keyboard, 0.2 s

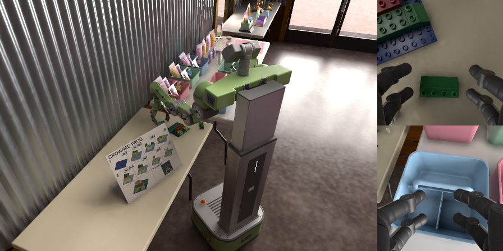R 312 1054 1942, -63 76 12, 19 0 98, 36, tips 18 -26 147, 18 26 147, -18 26 147, -18 -26 147. L -197 1232 1679, 14 94 -30, -90 0 -44, 75, tips 18 46 146, 18 -45 147, -18 -46 146, -18 45 146. Base. Camera 1279, 0 60 80, 100 -1 0

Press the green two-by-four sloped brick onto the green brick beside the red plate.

L> d1 f7
